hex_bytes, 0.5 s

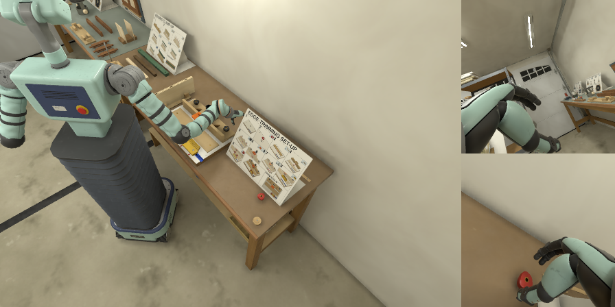R 46 1096 1065, 12 99 7, 95 -13 27, 52, tips 13 7 105, 20 71 105, 5 71 105. L -1241 929 1181, -8 61 79, 50 71 -50, 60, tips 12 -3 104, 18 -76 105, 4 -76 105. Base. Camera 1182, 0 80 61, 100 0 0

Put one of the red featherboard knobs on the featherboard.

6FF95693C9787A89255B88008008008008008008008008008078008018008008003F6800800800800800800800800800800800800
